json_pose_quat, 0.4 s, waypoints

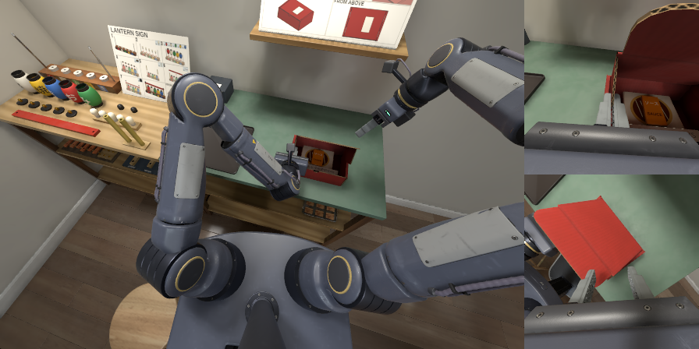R 464 -273 255, 14 28 -95, 70 -70 -10, 50. L 481 -78 105, 91 -18 -39, -18 -98 2, 2. Base. Head 5 60. Camera 39 5 672, 50 4 -87, 9 -100 0
{"right": {"position": [0.464, -0.273, 0.255], "rotation": [0.104, -0.916, -0.370, -0.117], "gripper": 0.050}, "left": {"position": [0.481, -0.078, 0.105], "rotation": [0.059, 0.829, -0.072, 0.551], "gripper": 0.002}, "base": [0.000, 0.000, 0.000], "head": [0.086, 1.046]}

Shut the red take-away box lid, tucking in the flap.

{"right": {"position": [0.479, -0.216, 0.249], "rotation": [-0.018, -0.815, -0.576, -0.062], "gripper": 0.060}, "left": {"position": [0.482, -0.079, 0.104], "rotation": [0.060, 0.832, -0.073, 0.547], "gripper": 0.000}}
